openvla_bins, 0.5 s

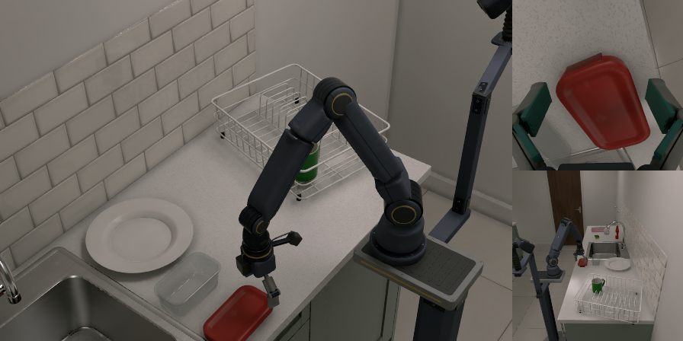R 12 270 1773, 7 74 67, 50 56 -66, 96. Camera 1394, -3 -77 -64

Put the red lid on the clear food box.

129 146 143 128 127 127 204
